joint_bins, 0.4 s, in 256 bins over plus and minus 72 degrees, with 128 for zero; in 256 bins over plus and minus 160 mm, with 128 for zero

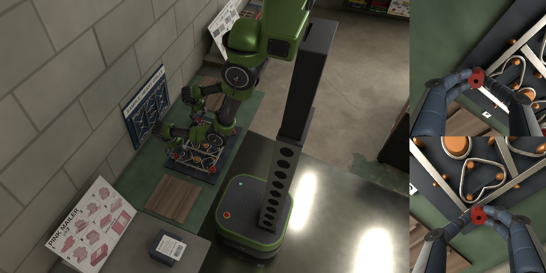R joints -22 10 64 -22 -102 -38, 445 -112 847, 4 6 -100, 48 87 7, 18, tips 0 -17 144, 12 18 146, -12 17 146. L joints -1 7 67 22 -103 37, 443 183 846, 6 4 -100, -79 -60 -7, 18, tips 0 17 144, 12 -18 146, -12 -18 146. Torso joints 825. Base. Camera -174 1029 2211, 29 -58 -76, -91 -42 -4

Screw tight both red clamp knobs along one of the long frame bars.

139 130 125 173 122 203 6 128 128 128 128 128 128 128 128 128 117 129 126 83 123 53 6 128 128 128 128 128 128 128 128 128 128 128 128 128
